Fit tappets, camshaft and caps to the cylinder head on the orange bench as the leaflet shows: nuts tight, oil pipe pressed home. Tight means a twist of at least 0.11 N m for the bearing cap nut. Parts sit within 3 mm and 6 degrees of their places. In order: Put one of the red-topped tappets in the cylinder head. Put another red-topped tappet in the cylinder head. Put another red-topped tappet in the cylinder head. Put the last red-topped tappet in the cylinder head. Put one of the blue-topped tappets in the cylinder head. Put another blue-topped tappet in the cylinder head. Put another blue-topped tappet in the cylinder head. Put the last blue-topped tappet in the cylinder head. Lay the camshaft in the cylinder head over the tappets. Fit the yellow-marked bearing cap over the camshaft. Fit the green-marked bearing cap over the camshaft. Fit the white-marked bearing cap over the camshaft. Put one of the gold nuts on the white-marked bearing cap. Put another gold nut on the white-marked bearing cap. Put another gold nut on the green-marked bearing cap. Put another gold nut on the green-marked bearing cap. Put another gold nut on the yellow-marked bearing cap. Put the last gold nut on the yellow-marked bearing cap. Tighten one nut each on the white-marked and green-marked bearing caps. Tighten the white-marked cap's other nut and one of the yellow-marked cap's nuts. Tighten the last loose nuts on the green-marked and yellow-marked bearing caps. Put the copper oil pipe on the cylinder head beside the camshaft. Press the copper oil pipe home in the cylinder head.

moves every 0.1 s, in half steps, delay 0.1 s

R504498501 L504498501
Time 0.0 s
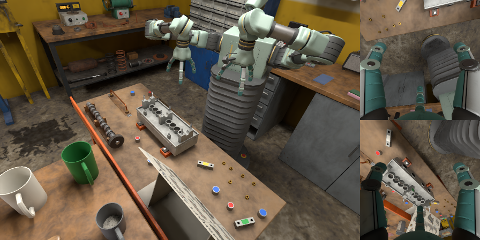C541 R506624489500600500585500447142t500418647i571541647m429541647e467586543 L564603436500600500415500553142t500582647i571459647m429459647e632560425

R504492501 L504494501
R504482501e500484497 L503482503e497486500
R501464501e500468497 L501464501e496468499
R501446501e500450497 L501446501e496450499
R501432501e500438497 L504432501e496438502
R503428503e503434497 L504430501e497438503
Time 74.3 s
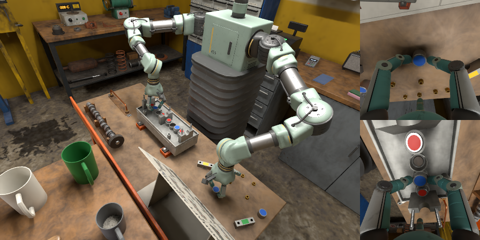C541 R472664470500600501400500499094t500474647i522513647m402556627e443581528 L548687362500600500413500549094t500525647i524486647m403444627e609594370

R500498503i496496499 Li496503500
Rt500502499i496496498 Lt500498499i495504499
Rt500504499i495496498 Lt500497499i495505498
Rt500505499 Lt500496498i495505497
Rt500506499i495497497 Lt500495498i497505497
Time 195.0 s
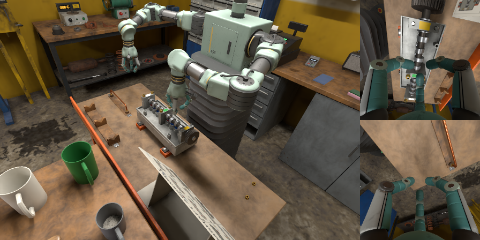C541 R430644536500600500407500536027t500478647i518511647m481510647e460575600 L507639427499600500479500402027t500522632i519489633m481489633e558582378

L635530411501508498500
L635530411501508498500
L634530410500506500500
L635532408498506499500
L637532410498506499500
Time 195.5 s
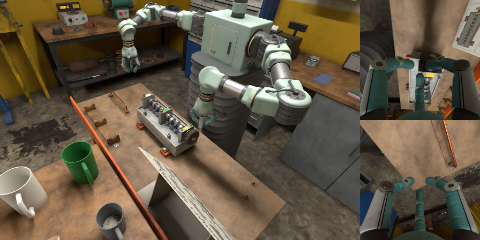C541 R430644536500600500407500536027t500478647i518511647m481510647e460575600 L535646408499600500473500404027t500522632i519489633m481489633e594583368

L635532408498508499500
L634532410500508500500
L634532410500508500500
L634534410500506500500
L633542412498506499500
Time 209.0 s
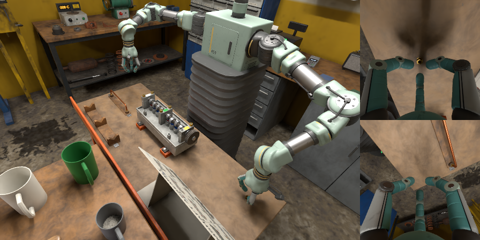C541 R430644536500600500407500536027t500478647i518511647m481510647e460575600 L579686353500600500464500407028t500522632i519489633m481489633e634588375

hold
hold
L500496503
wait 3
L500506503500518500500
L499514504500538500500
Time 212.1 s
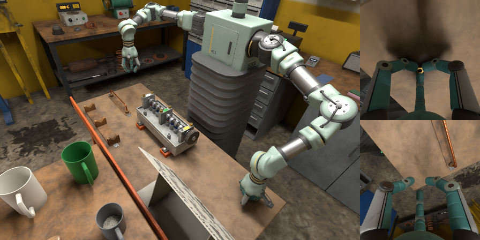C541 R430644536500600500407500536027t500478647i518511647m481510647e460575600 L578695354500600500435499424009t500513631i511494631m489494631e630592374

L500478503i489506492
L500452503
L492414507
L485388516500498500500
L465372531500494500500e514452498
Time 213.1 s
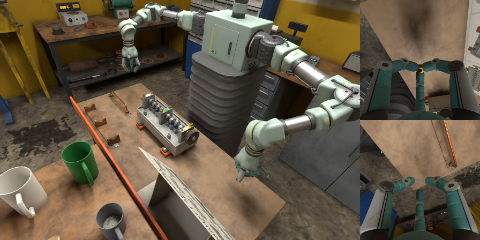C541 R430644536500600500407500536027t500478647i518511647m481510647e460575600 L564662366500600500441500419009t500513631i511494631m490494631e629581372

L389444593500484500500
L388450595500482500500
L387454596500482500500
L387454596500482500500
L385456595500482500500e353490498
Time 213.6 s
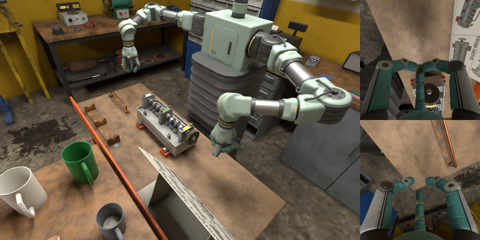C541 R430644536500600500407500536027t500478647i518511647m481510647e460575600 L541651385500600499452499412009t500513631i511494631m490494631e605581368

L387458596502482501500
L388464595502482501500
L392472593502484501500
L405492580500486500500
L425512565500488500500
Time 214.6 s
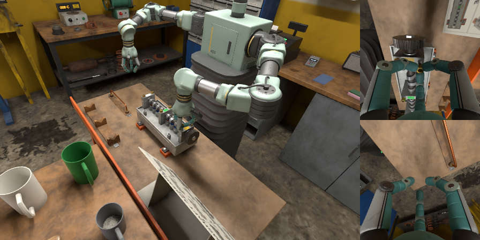C541 R430644536500600500407500536027t500478647i518511647m481510647e460575600 L508649412501600500467500405009t500513631i511494631m490494631e567584374

L503500500
hold
hold
hold
hold
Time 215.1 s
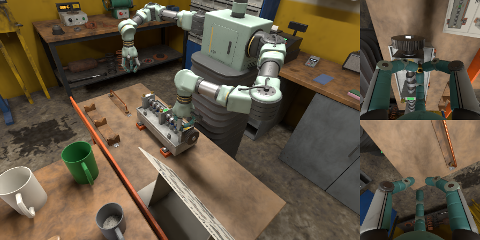C541 R430644537500600500407500536027t500478647i518511647m481510647e460575600 L508649412500600500467500405009t500513631i511494631m490494631e568584374

hold
hold
L506498499
hold
L506498499
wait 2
L503504500
L503510500
L504514501
L504512501
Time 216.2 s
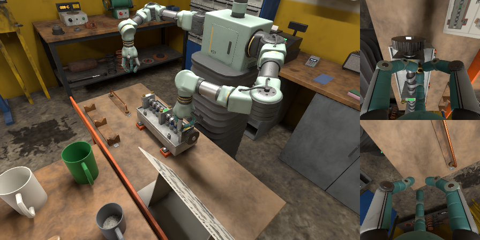C541 R430644536500600500407500536027t500478647i518511647m481510647e460575600 L508650412500600500467500405009t500513631i511494631m490494631e568585374

L503512500
L503512500500500500500
hold
hold
Lm509506494
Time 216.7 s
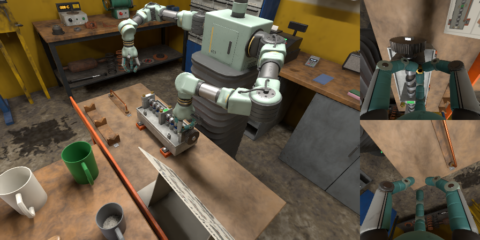C541 R430644537500600500407500536027t500478647i518511647m481510647e460575600 L509652412500600500468500405008t500513631i511494631m491495629e568586374

hold
hold
L503496500
L503486500
L504478501
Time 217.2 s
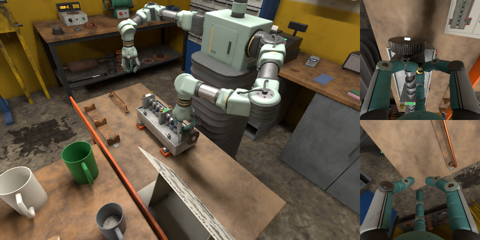C541 R430645536500600500407500536027t500478647i518511647m481510647e460575600 L508653412500600500467500405008t500513631i511494631m490495630e568586374

L504476501
hold
L503488500
hold
hold
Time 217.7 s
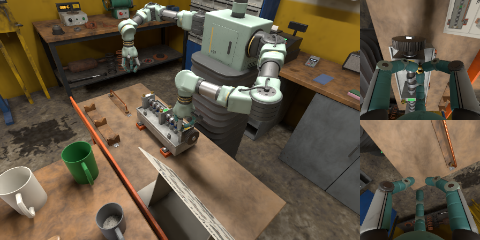C541 R430644536500600500407500536027t500478647i518511647m481510647e460575600 L508649412500600500467500405008t500513631i511494631m490495630e568585374

hold
L501504498
L501510498
L501512498
L502510501
L502510501
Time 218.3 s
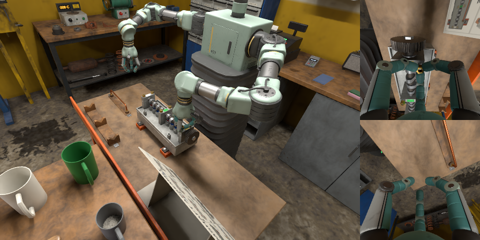C541 R430644536500600500407500536027t500478647i518511647m481510647e460575600 L508651411500600500467500405008t500513631i511494631m490495630e568586374

L503510500
L503508500
Lt500492495i489507492m510505494
hold
hold
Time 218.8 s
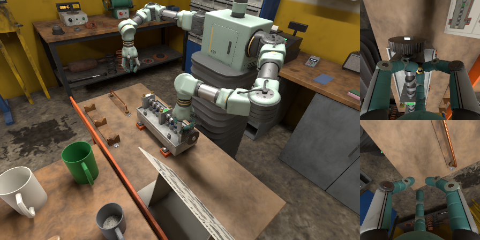C541 R430644537500600500407500536027t500478647i518511647m481510647e460575600 L508653412500600500467500405008t500513631i511494631m490495631e568587374

hold
hold
Lt500496498i494504496m505503497
Lt500501500i499500500m501500500
Lt500502500i501499500m499499500
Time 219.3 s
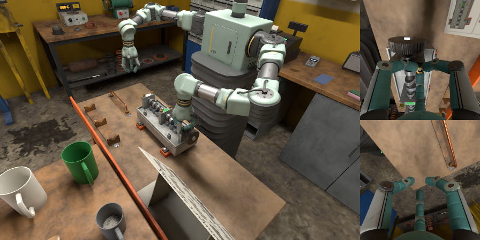C541 R430644536500600500407500536027t500478647i518511647m481510647e460575600 L508653412500600500467500405009t500513631i511493631m489494631e568587374

Lt500503500i502499500m498499500
Lt500503499i503499499m497499499
hold
hold
Lt500501501i501499501m498499501
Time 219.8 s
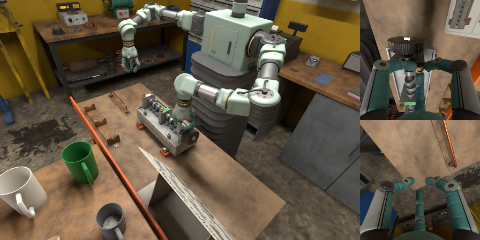C541 R430644536500600500407500536027t500478647i518511647m481510647e460575600 L508653412500600500467500405018t500518631i515491632m485492631e568587374

Lt500501501i501499501m498498501
Lt500501501i501499501
Lt500501501i501499501m499498501
Lm499499501
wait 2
R513496480500494500500 L502476501
R522494456500486500500 L499454507
R536492424500476500500 L491440531500498500500
R546490401502468501500 L483446556
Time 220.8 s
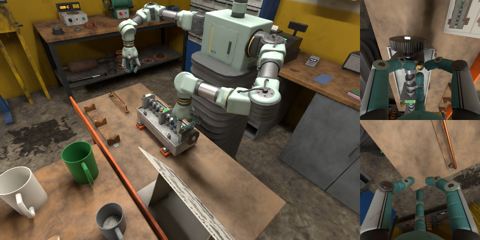C541 R432644532500600500405500532027t500478647i518511647m481510647e458575596 L508649412500600500468500405021t500519632i516491632m484491632e566584374

R556488379500460500500 L479472568
R562488368500456500500e441488386 L480494561e458500517
R565488362500454500500 L489506540e469512516
R566486361500454500500 Le481506511
R566486361499454502500
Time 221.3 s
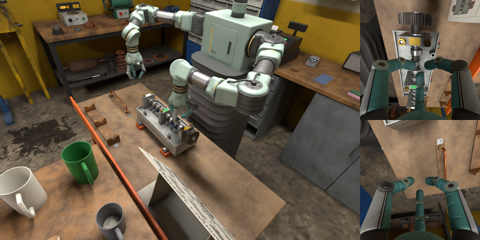C541 R443642507500600501400500503027t500478647i518511647m481510647e446573573 L503645424500600500468500405021t500519632i516491632m484491632e557583379

R566488363497454500500
R560492374498458499500
R554500392500462500500
R537512425500474500500
R523524459
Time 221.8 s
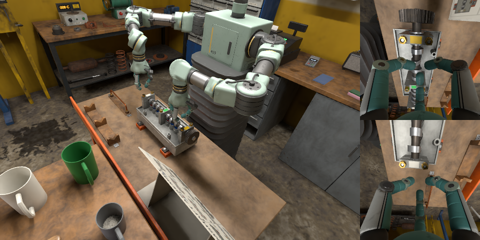C541 R456641480500600501404500472027t500478647i518511647m481510647e441572546 L504645424500600500468500405021t500519632i516491632m484491632e557583379

R510522485
R504514495
R503504500
R502500501500498500500
hold
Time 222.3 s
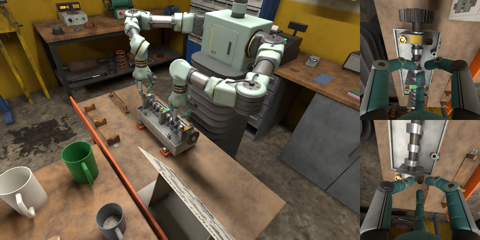C541 R457645476500600500405500468027t500478647i518511647m481510647e441574543 L504645424500600500468500405021t500519632i516491632m484491632e557583379

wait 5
R503498503 L502498501
hold
hold
Lt500503502i503499502m497499502
Lt500516511i514492511m486492511
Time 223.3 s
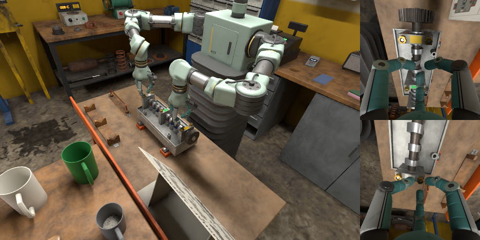C541 R457645476500600500405500467027t500478647i518511647m481510647e441574544 L504645424500600500468500405022t500519633i516490633m483490633e557583379

Lt500534516i534481517m466481517
Lt500551512i547473512m453473512
Lt500543504i541476503m459476503
Lt500530498
hold
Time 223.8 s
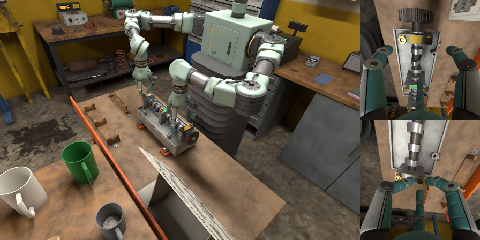C541 R457645476500600500405500467027t500478647i518511647m481510647e441574544 L504645424500600500468500405139t500576648i568461648m432461648e557583379

hold
hold
R502506501
R502514501
R502522501
R503520500
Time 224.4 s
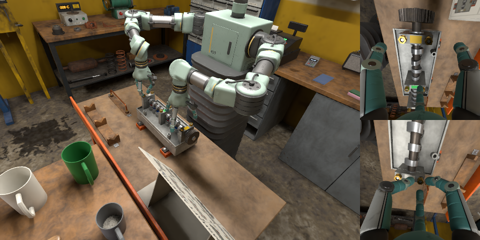C541 R457647476500600500405500467027t500478647i518511647m481510647e441575544 L504645424500600500468500405142t500582647i571459647m429459647e557583379

R503514500
hold
hold
hold
L501490508t500495500i497502500m503502500
L499482514t500488500i490506500m510506500
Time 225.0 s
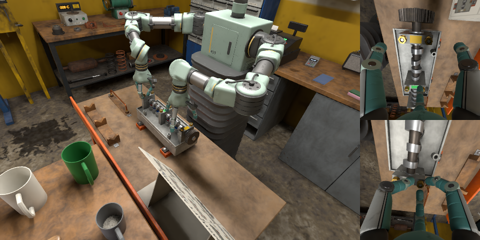C541 R457650476500600500405500467027t500478647i518511647m481510647e441576543 L504645424500600500468500405142t500582647i570459647m429459647e557583379

L495476519
L494476521t500491499i492505499m509505499
L493480528500498500500t500494499i492505499m508505499
L490484535t500494500i491505500m509505500
L488488547t500494500i490505500m510506500
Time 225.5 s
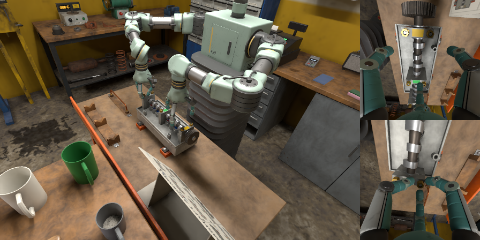C541 R457650476500600500405500467027t500478647i518511647m481510647e441576543 L502641428500600500469500405115t500567646i556468647m444468647e553581381

L483492553t500493500i490506500m510506500
L481494559t500493500i490506500m510506500
L481496559t500492500i490506500m510506500
L482498557500498500500t500492500i490506500m510506500
L483500556t500492500i490506500m510506500
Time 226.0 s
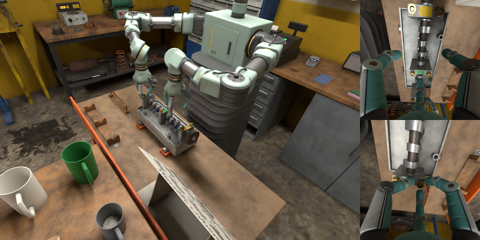C541 R457650476500600500405500467027t500478647i518511647m481510647e441576543 L498640439500600500469500405085t500556647i542476647m459476647e543581388

L485502554t500492500i490506500m511506500
L484502552t500490500i489506500m511506500
L487506541t500488500i489506500m511506500
L492510529t500488500i489506500m511506500
L498514519t500488500i495503500m505503500
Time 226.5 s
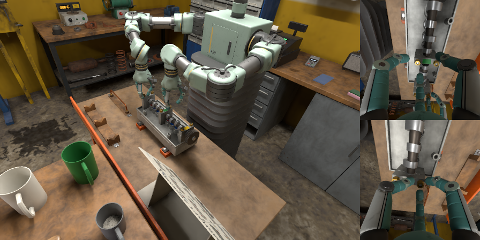C541 R457650476500600500405500467027t500478647i518511647m481510647e441576543 L494641450501600500470500405051t500541647i526485647m474485647e536583395

L501514511t500488500i495503500m505503500
L502514507t500488500i497502500
L502512504t500498499i495503498m505503498
Lt500494497i489507495m511506495
L500502503t500498499i498501499m502501499
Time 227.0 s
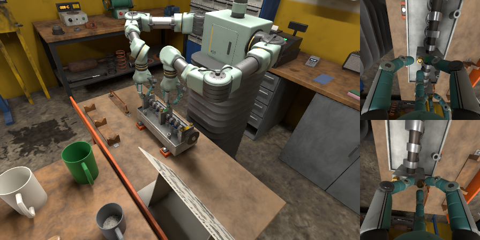C541 R457650476500600500405500467027t500478647i518511647m481510647e441576543 L493645452501600500470500405030t500526646i519489646m482489646e535585396

L502500501t500492498i493504497m507504497
Lt500488496i489506494m511507494
L504500501t500486495i485509491m515509491
Lt500505502i506496503m494496503
Lt500509505i513492507m487492507
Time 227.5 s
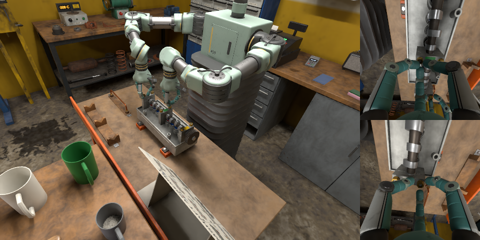C541 R457650476500600500405500467027t500478647i518511647m481510647e441576543 L493645452500600500470500405001t500512641i506498640m494498640e535585396

hold
hold
L503506500502498501500
L503514500
L503522500
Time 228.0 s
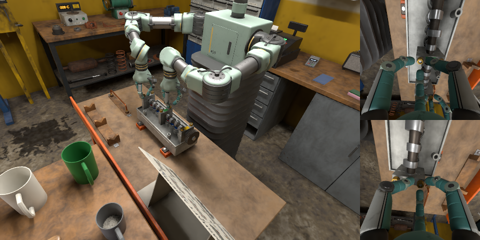C541 R457650476500600500405500467027t500478647i518511647m481510647e441576543 L493646453500600500470500404027t500522647i519489647m481489647e535586396

L503520500499500502500
L503514500
hold
hold
hold
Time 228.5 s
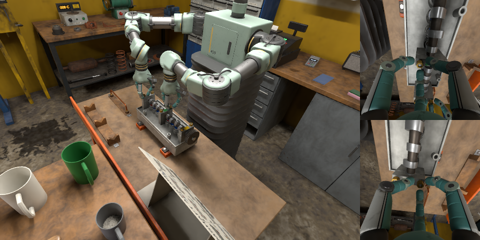C541 R457650476500600500405500467027t500478647i518511647m481510647e441576543 L493649453500600500471500404028t500522647i519489647m481489647e535588396

Rt500505500i497498500m504498500 L504498498500498500500t500496500i496502500m504502500
R503498500i496497500m505498500 L504498498500496500500t500495500i495502500m505502500
R503498497498502499500t500506500i496497500m505498500 Lt500495500i495503500m505503500
R504498498498504499500t500506500i495497500m505497500 L503498500500500500500t500495500i495503500m505503500
R503498500t500505500i495497500m505497500 Lt500495500i495503500m505503500
R503498500499504502500t500506500i495497500m505497500 L504498501500504500500t500495500i495503500m505503500
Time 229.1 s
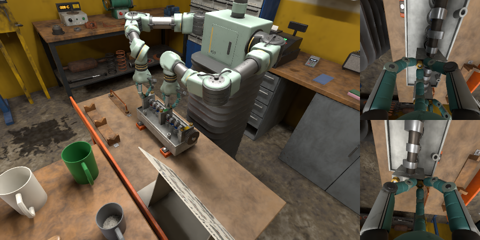C541 R457650476501600500405501469014t500486647i514508647m487508647e441577544 L493650452500600500472500404014t500516647i513492647m487492647e535589396

Rt500501500i495497500m503498500 L504498501500504500500t500495500i497502500m503502500
R503498500502506501500t500507497i492496496m508496496 L504498501500506500500t500497498i495503497m505503497
R503500500502514501500t500513493i485492490m515491490 L503500500500514500500t500491495i487507492m513507492
R503500500500530500500t500518490i480489485m521488485 L503500500500530500500t500485491i481511487m520511486
R503500500500568500500t500517490 L503500500502570501500t500484491i480511487m521511486
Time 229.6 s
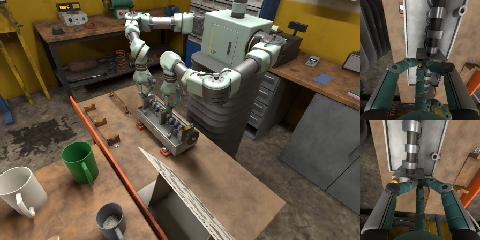C541 R457650476500600500403500474009t500488647i511506647m490506647e441577543 L493650452500600500466500406009t500513646i511494647m489494647e535588396

R503498500500608500500m519489487 L503498500502610501500
R503498500500636500500t500516491 L503498500502638501500
R503498500500646500500m519488487 L503498500500650500500i481512487
R502498501500648500500 L503498500500652500500
R502498501500650500500 L503498500500654500500
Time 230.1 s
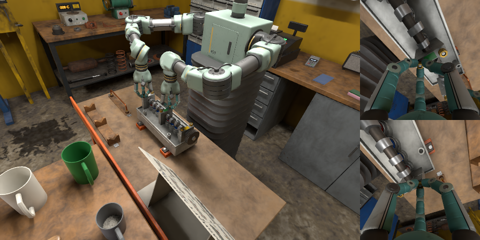C541 R457650476500600500415500553008t500488646i511506646m490506646e441583544 L493650452500600500408500462008t500512646i510494646m489495646e534579396

R502498501500650500500e506544502 L503498500500654500500
R503496500502650501500 L503498500500654500500
R503496500502650501500 L503498500502654501500
R503498500502650501500 L503498500502654501500
R503498500500650500500 L503498500502654501500e497468507
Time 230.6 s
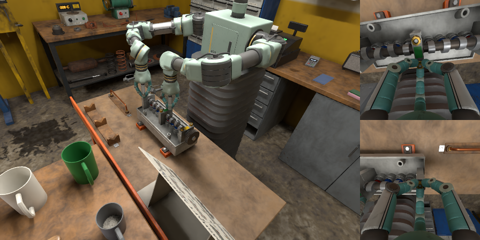C541 R457650476500600500507500600008t500488647i511506646m490506646e443592545 L493650452500600500425500567008t500512646i510494646m489494646e532569398

R503496500500650500500 L503498500500654500500
R502496501500650500500 L503498500500652500500
R502496501500650500500 L503498500500652500500
R503496500500650500500e515546491 L503498500500652500500
R503496500502648501500 L503498500500654500500
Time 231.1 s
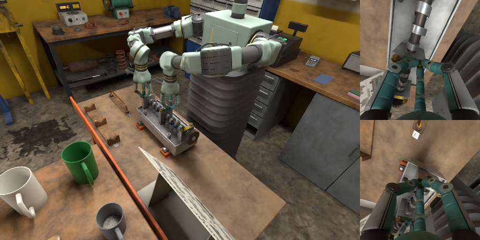C541 R457650476501600500592500540008t500488646i511506646m489506647e445601545 L493650452500600500527500596008t500512646i510494646m489495646e531562401

R503496500502646501500 L503498500500652500500
R503496500500644500500 L503498500500650500500
R504496501500644500500e508522493 L503498500502648501500
R504496501500642500500e503508497 L503498500500644500500
R503496500500642500500e500500497 L503498500500608500500
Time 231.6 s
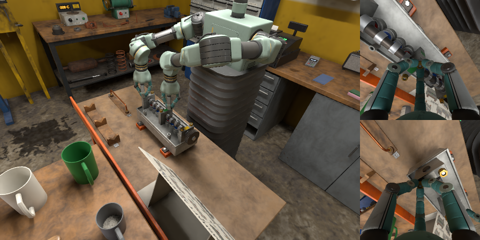C541 R457650476500600499579499439008t500488646i511506646m490506647e447607544 L493650452500600500598500521008t500512646i510494646m489495646e530556404

R503496500500640500500i481489487m519487486 L503498500500562500500
R503496500500610500500e504510495
R503496500500566500500
hold
Lm521509487
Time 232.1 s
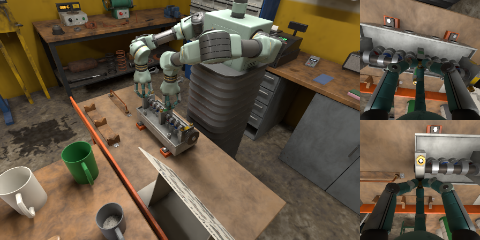C541 R457650476500600500512500401008t500488646i511506646m490506646e448609544 L493650452500600500599500483008t500512646i510494646m489495646e530555404

hold
hold
hold
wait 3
R504494498500498500500t500511495i487493493m512491492 L503496500500498500500t500490495i487508492m514507492
R504492498500494500500t500503499i497498499m503498499e495488496 L503496500500494500500t500498499i497502499m503502499
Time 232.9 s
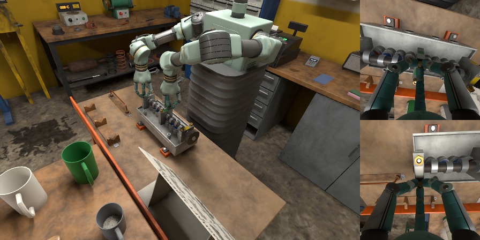C541 R457650476500600499511499401008t500488646i511506646m490506646e448609544 L493650452500600500599500483008t500512646i510494646m490494646e530555404

R503492500500484500500t500499500i501500500m499501500e491476498 L503496500500486500500t500501500i501500500m499500500
R503494500500468500500t500498500i502501500m498501500e488466503 L503496500500470500500t500502500i502499500m498499500
R503494500500432500500t500497499i503502499m498502499e482444503 L504496501500432500500t500503499i502498499m497498499
R503496500500396500500t500495499i504503499m496503499 L504496501500394500500t500505499i505497499m495497499
R503496500500368500500t500495499i504503500m496503500 L504498501500368500500t500505500i504497500
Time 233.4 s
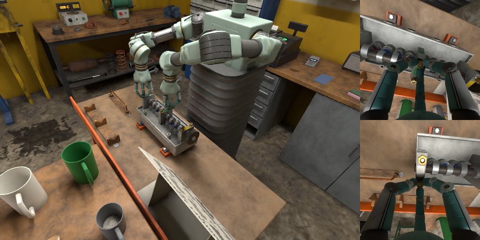C541 R457649476500600500536500407015t500484647i514507646m487508646e445600544 L493650452500600500600500508015t500516646i513493646m487493646e530556403

R504498501500358500500t500497500 L504498501500358500500t500502501e505534484
R504498501500354500500 L503498500500354500500m499499501
R503496500500354500500m499500500 L504498498499352502500
R503496500500354500500 L504498498499352502500
R503496500500354500500 L504496501499354502500t500501500
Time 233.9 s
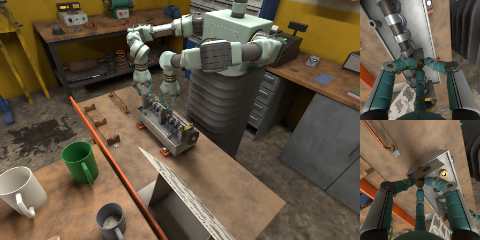C541 R457649476500600500599500483023t500480647i517510646m484510646e443591545 L493650452500600500544500590022t500519647i517491647m483491647e531562400

R504496501499354502500 L504498501500354500500
R503496500499354502500 L504496501500354500500
R503496500499354502500 L503498500500354500500
R503498500500354500500 L503498500500354500500
R503498500500356500500 L503498500500356500500
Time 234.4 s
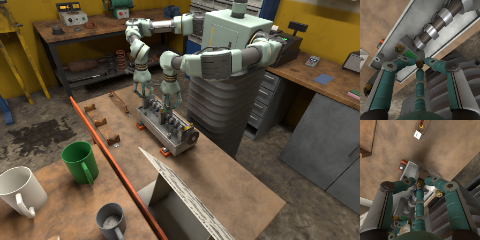C541 R457649476500600500563500578023t500480647i517510646m483510646e441583544 L493650452500600500443500582023t500520647i517491647m483491647e532569398

R503496500500358500500 L503498500500358500500
R503496500500358500500 L504498501500358500500
R503496500500356500500 L504496501500356500500
R504496501500354500500 L504498501500354500500
R503496500500354500500 L503498500500354500500e508554496
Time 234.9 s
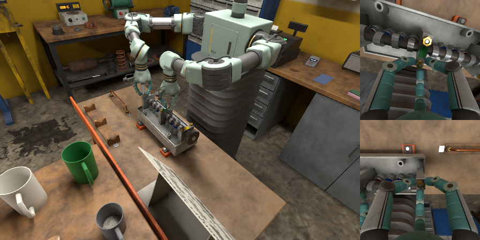C541 R457649476500600500464500593023t500480647i517510646m483510646e441576543 L493649452500600501400500492023t500520647i517491647m483491647e534577396

R503496500499354502500e500478490 L503498500498354499500
R503496500500354500500 L503496500498354499500
R504498501500354500500 L503498500498352499500
R504498501500354500500 L504498501499354502500
R503496500500354500500 L503498500499354502500
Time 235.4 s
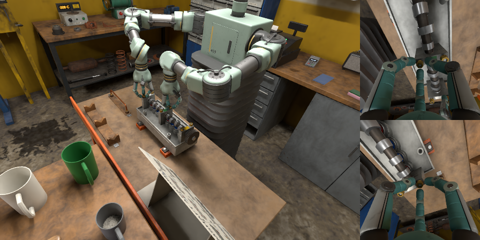C541 R457649476500600500401500514023t500480647i517510646m483510646e441570542 L493649452500600500459500409023t500520647i517491647m483491647e535588396

R503496500500358500500 L504498501499360502500
R503496500500396500500 L503498500500396500500
R503498500500442500500 L503498500500442500500
hold
hold
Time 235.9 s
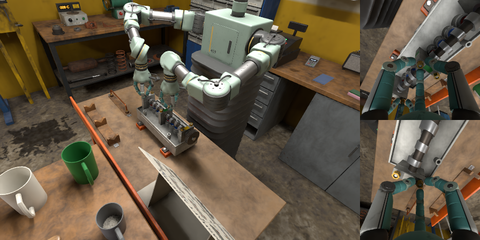C541 R457649476500600500419500441023t500480647i517510646m483510646e441566540 L493649452500600500534500406023t500520647i517491647m483491647e536594397

R503496500
hold
hold
hold
L506496499
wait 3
R504498501500498500500t500503500i497499500m502499500 L503498500500496500500t500496500i497501500m504502500
R504500501500496500500t500505500i496498500m504498500 L503498500500494500500t500495500i496502500m505503500
